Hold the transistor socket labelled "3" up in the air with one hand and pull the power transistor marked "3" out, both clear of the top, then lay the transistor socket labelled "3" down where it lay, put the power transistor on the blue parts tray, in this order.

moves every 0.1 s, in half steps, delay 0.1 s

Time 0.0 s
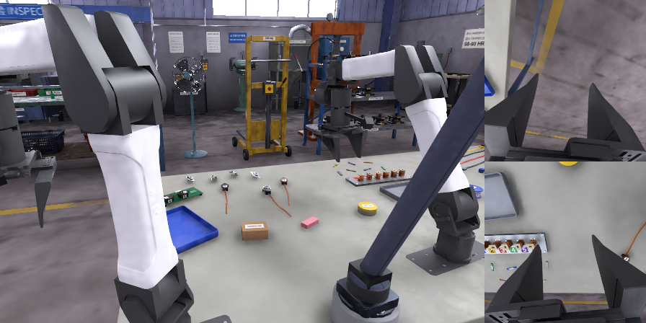C520 R578578468500600498408499461075 L413566353499600499408499461075

hold
R497498498503500502500 L509502509503504500500
R490496493508498506496 L523504523504508498497
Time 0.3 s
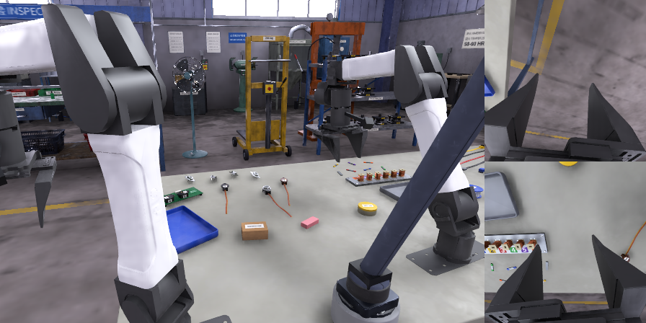C520 R578578468500600498408499461075 L413566354499600499408499461075

R480490486519496511500 L546508550510518497500
R467482477529494518500 L570510577515528493500
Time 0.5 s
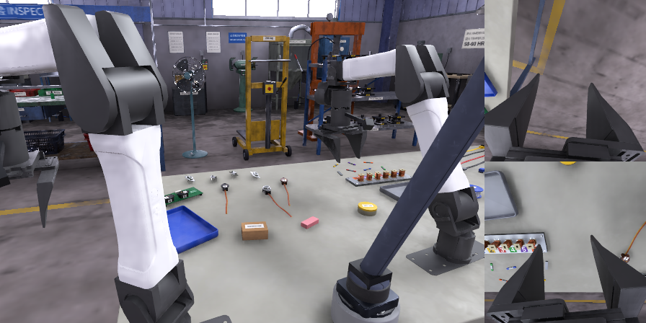C520 R578578468498600500408499460071 L414566355500600500407500463072

R456474469537492524500 L588512594520534492500
R452472468539492525495 L596512600520536492495
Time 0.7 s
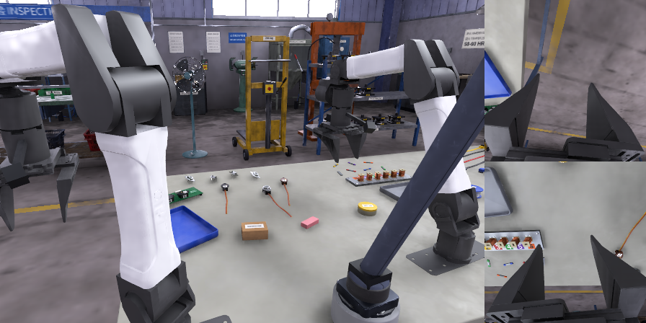C520 R575576466493599509409498459071 L420567363502600505404503472072

R452474468539492525500 L600512601520536492500
R453476469539492525500 L600510601520536492500
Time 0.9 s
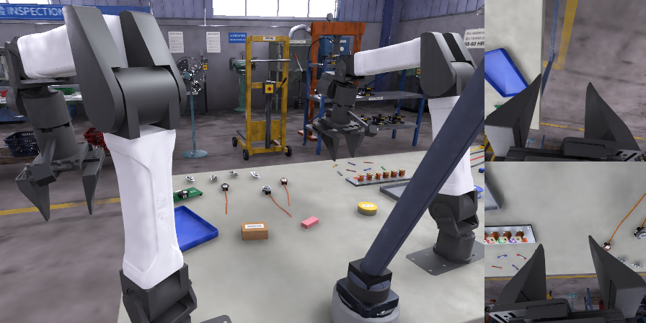C520 R571574464486597520410496456066 L428568371505599510402507483067

R454478468537492527500 L601510599521536491500
R456478469539492525495 L603512600521536491496
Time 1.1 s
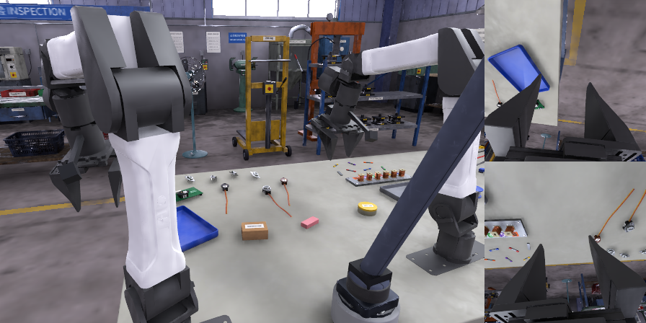C520 R567572461478593530412495453066 L436569380509598515401510494067

R459476468539492525500 L603512600521536491500
R460476469539492525500 L602508602521536491500
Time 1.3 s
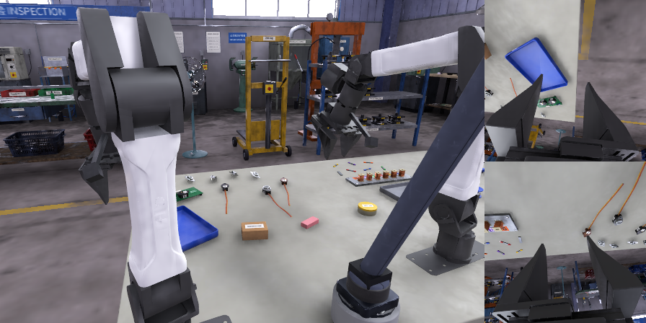C520 R563570459471587540413494450061 L444571389513597520401512506063

R460478469539492525500 L599508600520536490500
R458478470540492523496 L597512601517536490495
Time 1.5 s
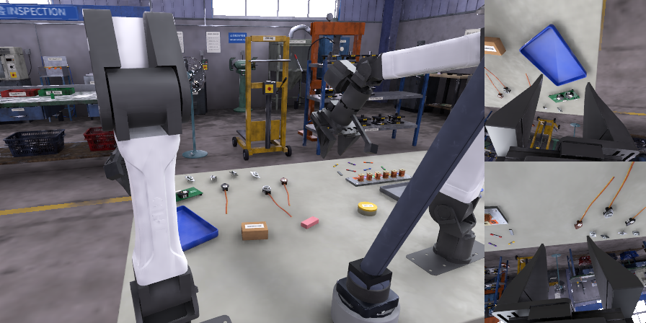C520 R560568456464580548415493447061 L452571397517595525402513517063

R458478470541492525500 L596512607519536491500
R458476470541492525497 L598510611521536491500
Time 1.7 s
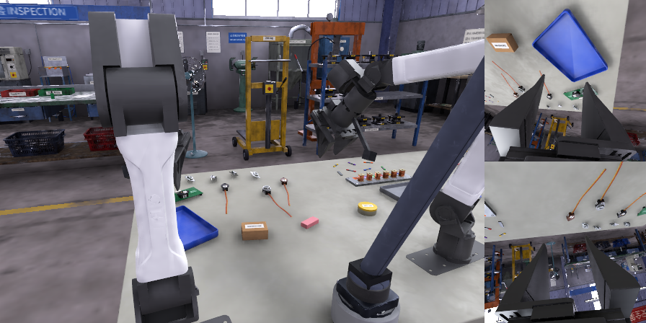C520 R556566453457571555417493445057 L460572405523594527405515528058

R459476468540492526500 L602510612521536491500
R456474469539492525497 L604512609521536491496
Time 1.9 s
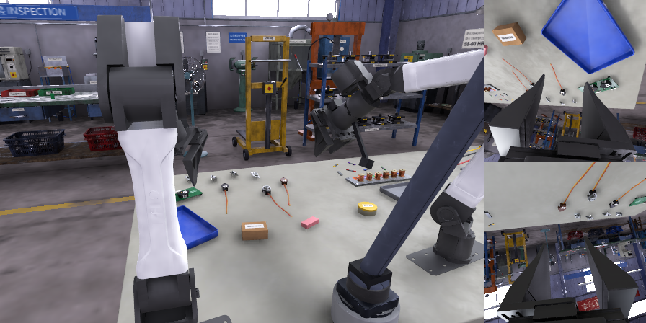C520 R552564451451561562419494442054 L468573414528591530409515539058

R456474469539492525500 L604514606521538491500
R454474468539492525500 L604514606520538490500
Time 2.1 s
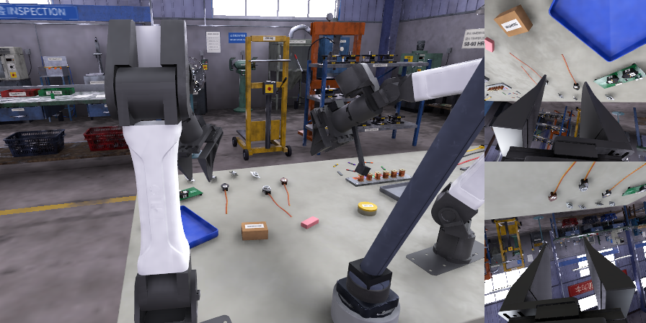C520 R549562448445550567421495439051 L476574423533589532414515549054

R457474467539492525500 L603512607520538490500
R460474467539492525497 L600512608521538491495
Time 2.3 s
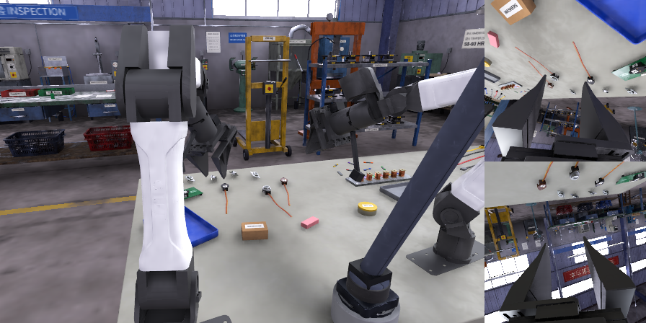C520 R545560446441538571423497437051 L484575431539586533421514559054

R466476471535492523500 L600514608521538491500
R475480477529494518500 L600516608521540491500
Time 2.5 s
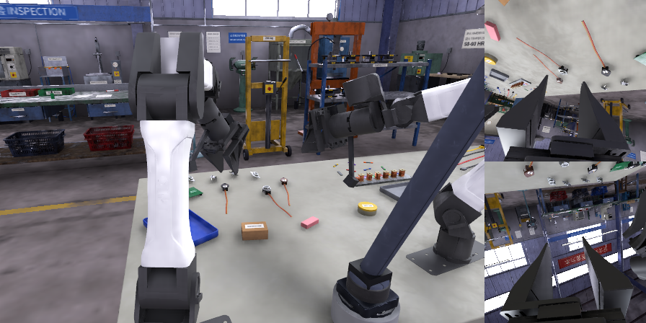C520 R541558443437526573424498435048 L492576440545583533428512568049

R484486484 L599516605521540491500
R493492490510498507500 L602516605523540489496
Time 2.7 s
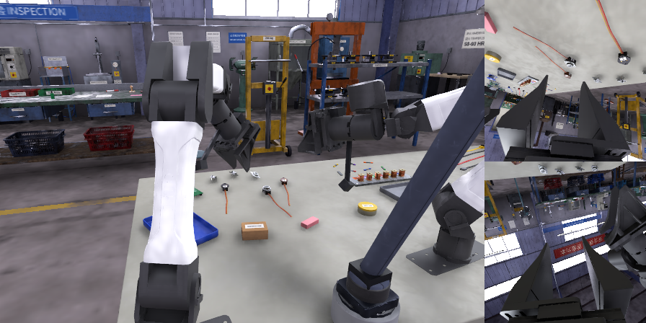C520 R539556441434517573426500433048 L500577449550580532436510576049

L595524597520536490500
L586536586519532491500
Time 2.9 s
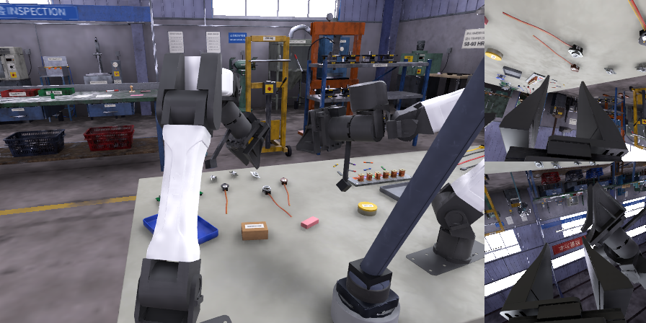C520 R538555440433514573426500433048 L508578457556576532445506583045

L568556563512524494500
L548570539505514496497
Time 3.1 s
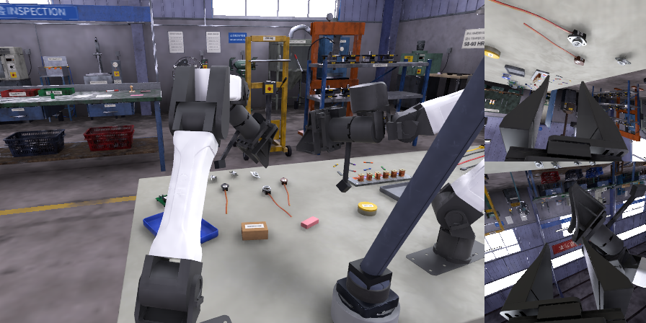C520 R538556440433514573426500433048 L515580465560574531452503588045

L533572523501508498500
L521556515
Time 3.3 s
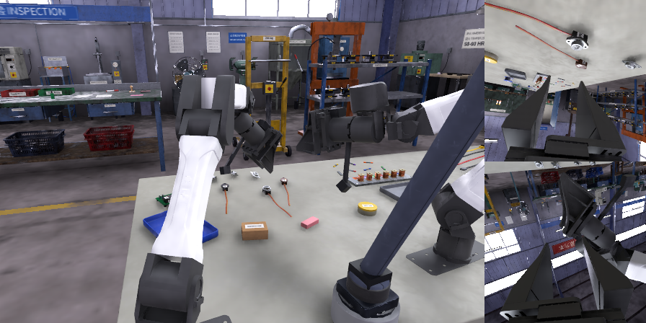C520 R538556440433514573426500433048 L518586467562573529455502589042

L514540508
hold
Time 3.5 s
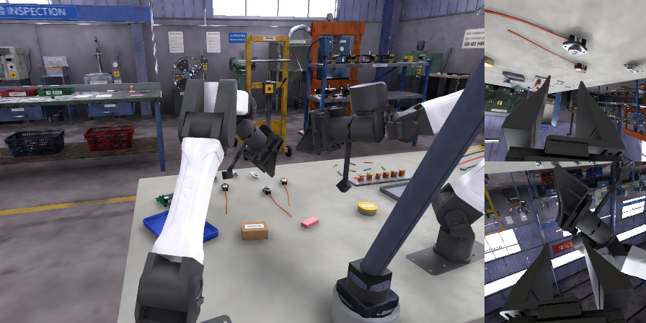C520 R538556440433514573426500433048 L519589469562572530455501589042

hold
L508524496
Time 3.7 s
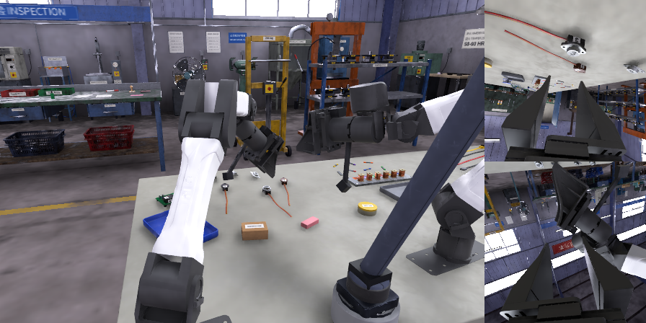C520 R538556440433514573426500433048 L519589469562572531455500589042

L508524496496502499497
L505528496
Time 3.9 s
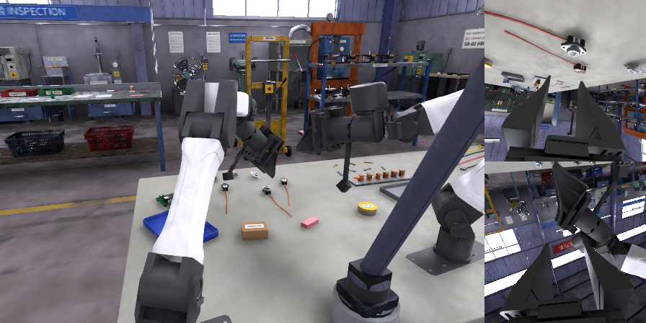C520 R538556440433514573426500433048 L519590469562572531455501590042

L501534498497502500495
L497546498
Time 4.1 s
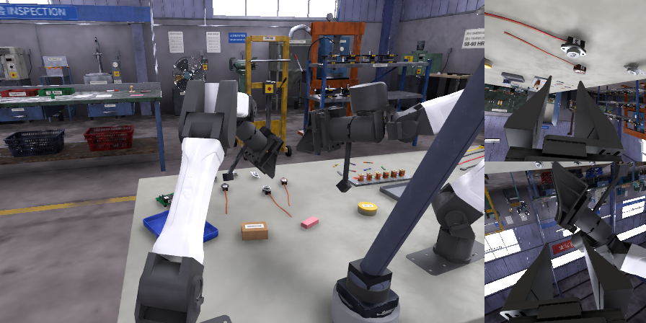C520 R538556440433514573426500433048 L519590469562572531455501589035

L491556499
L488560499
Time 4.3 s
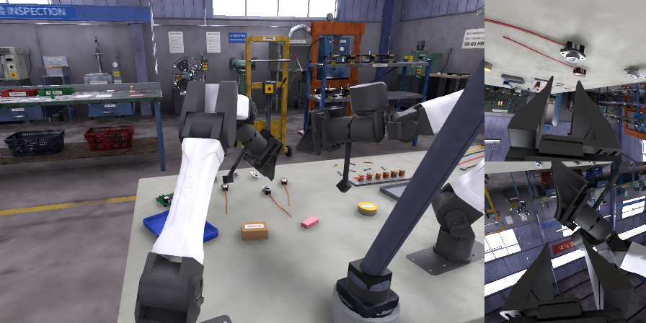C520 R538556440433514573426500433048 L519593470562572531455500590034

L490556497497500498497
L491546499
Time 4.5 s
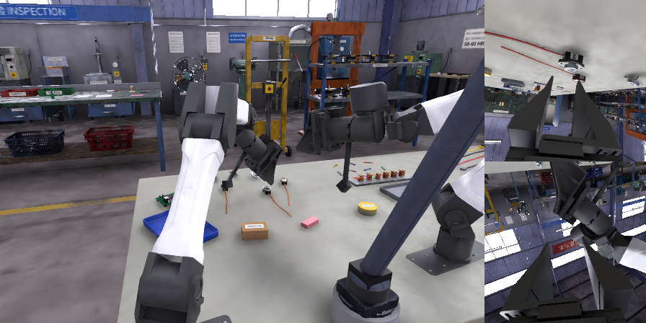C520 R538556440433514573426500433048 L518597469562572530456500590031

L494538498
L496528499
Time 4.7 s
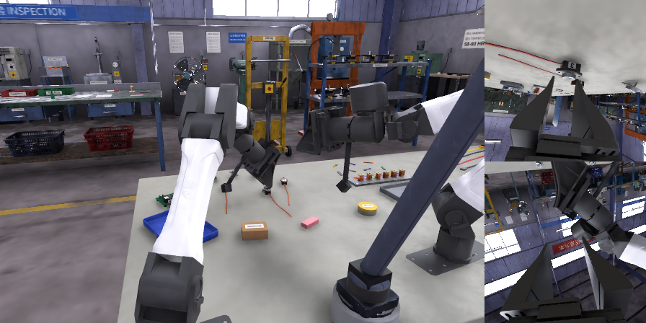C520 R538556440433514573426500433048 L518599469562572530456501590031

L497522498497500500500
hold
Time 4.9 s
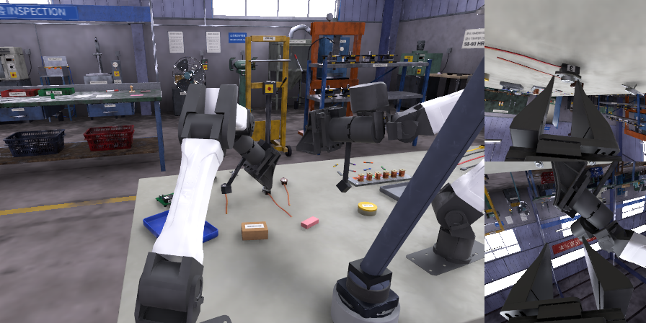C520 R538556440433514573426500433048 L517600470562572531456500590031

hold
L497518498497500500492
L497518498
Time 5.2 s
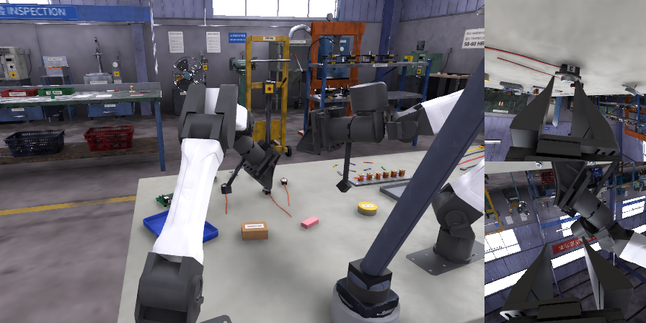C520 R538556440433514573426500433048 L517600470562572530456500590031

L497518498497500500493
L497520498
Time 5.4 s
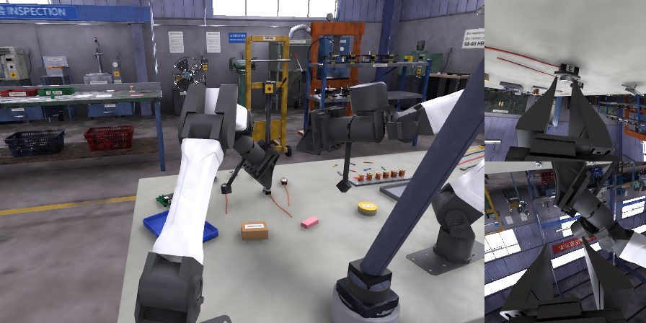C520 R538556440433514573426500433048 L517600470562572530456500590023

L497522498497500500480
hold
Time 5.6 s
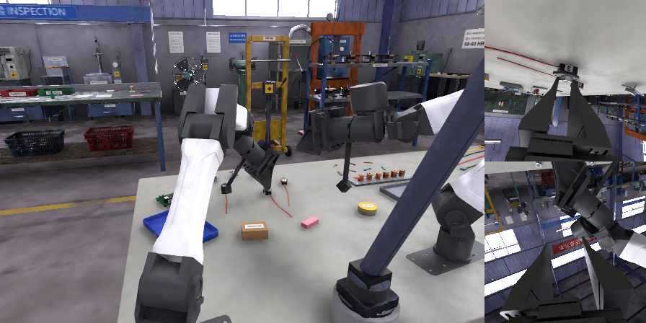C520 R538556440433514573426500433048 L517600470562572530456500590020

hold
L497514498
L498500496
L499478494498500499500
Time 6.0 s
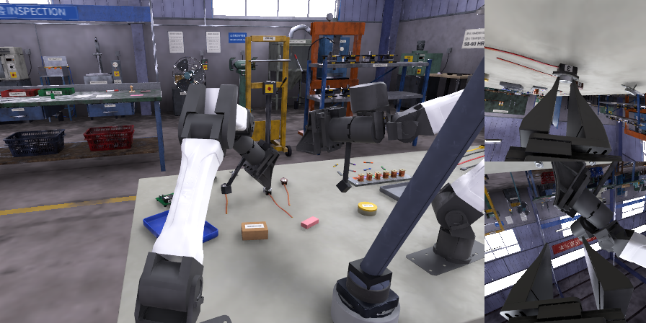C520 R538556440433514573426500433048 L518600470562572531456500590018

L499450494500498500500
L502418494503496500500
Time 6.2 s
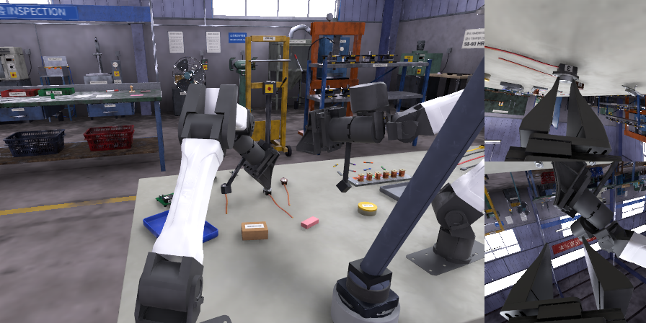C520 R538556440433514573426500433048 L518600469562573530456501590018

L499388494507492500500
L497362490511484498500
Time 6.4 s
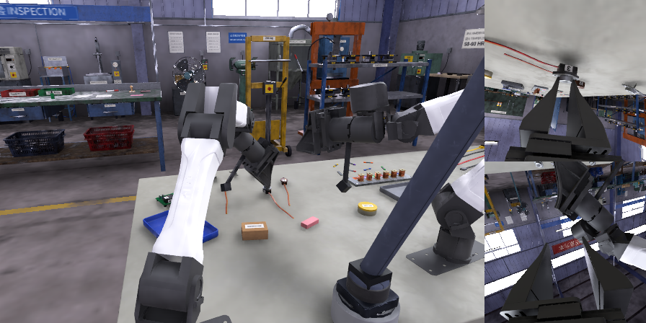C520 R538556440433514573426500433048 L517596468562573529455503589018

L497348483511476498500
R492500501 L497344473508470499500
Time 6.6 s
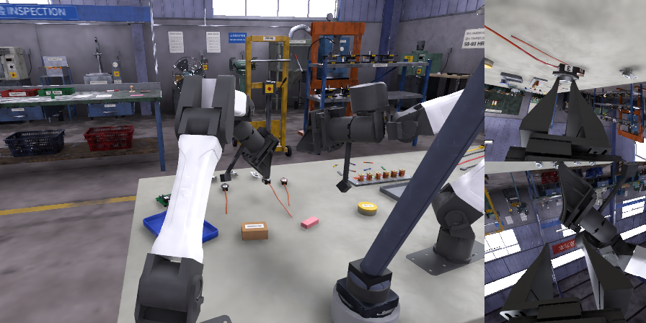C520 R538556440433514573426500433048 L517587467560573533450502587018

R474498506502500501497 L492352463506468499500
R448496515 L490360459503466500500
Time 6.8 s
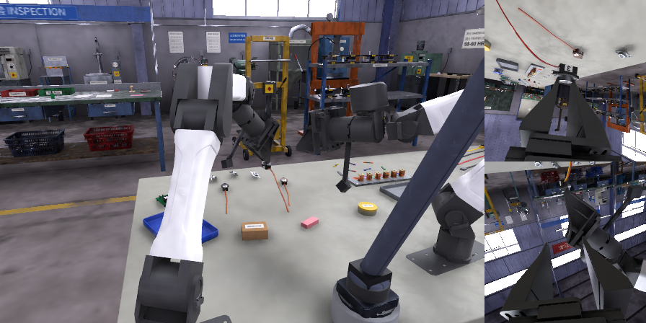C520 R538556440433514573426499433047 L516574465557572540443500582018

R422488523503500502500 L490362459503464500500
R416480531 L494376464503468500500
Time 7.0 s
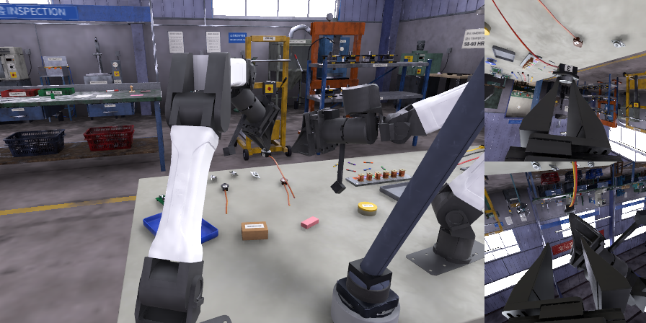C520 R534557442433515573426500433045 L515564461553572545435500576018

R428480535 L495396469503474500500
R448486535 L498426479
